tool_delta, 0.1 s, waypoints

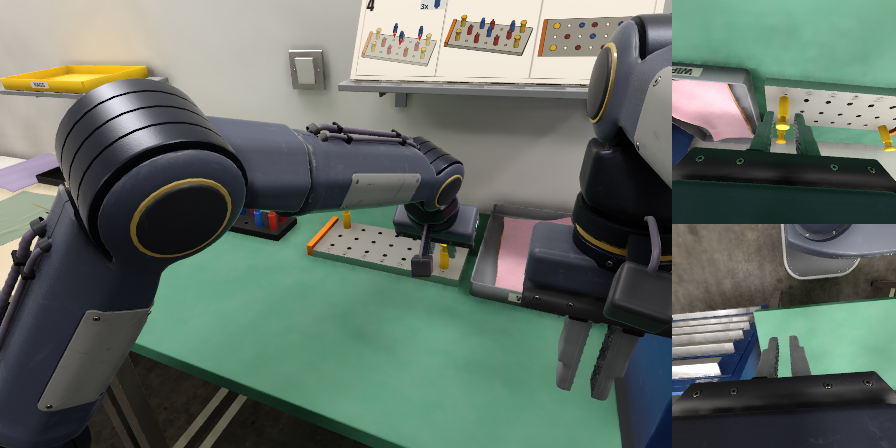R 178 279 226, 0 100 0, -90 0 43, 13. L 147 378 566, 25 82 52, -90 0 43, 25. Base. Camera 451, -3 49 87, 100 7 0

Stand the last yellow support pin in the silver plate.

R500500500500500500500 L501505471500500500500 B500500500
